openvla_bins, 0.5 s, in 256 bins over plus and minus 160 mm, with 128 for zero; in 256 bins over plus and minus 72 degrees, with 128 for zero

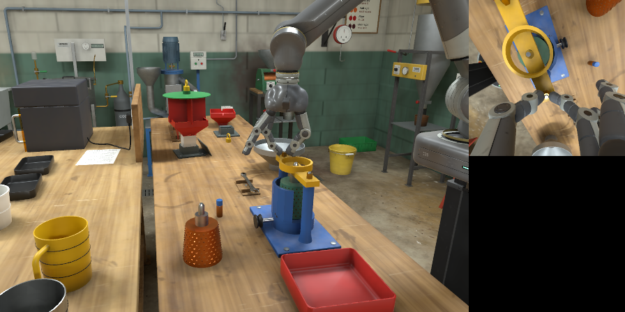R 137 -22 1008, 0 95 30, -98 -6 19, 7, tips 0 -17 175, 30 100 175, 0 14 177, -30 100 174. Camera 486, 0 -95 -30

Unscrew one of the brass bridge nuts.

128 128 127 128 44 101 0 128 128 128 128 126 128 128 128 128 128 124 129
